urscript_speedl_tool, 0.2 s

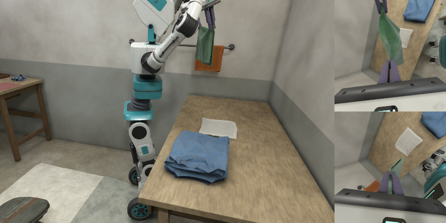R 258 2 1310, 33 88 35, -88 42 -22, 10. L 211 1 1503, 46 88 -16, -88 42 -21, 5. Base. Camera 1432, 1 38 93, 100 -3 0

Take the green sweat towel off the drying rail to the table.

speedl(in_tool([0.008, 0.015, 0.031, 0.00, 0.00, 0.00]), a=5) # right
rq_move(244) # right
speedl(in_tool([-0.008, 0.013, 0.029, 0.00, 0.00, 0.00]), a=5) # left
rq_move(255) # left
set_base([0.000, 0.000, 0.00])
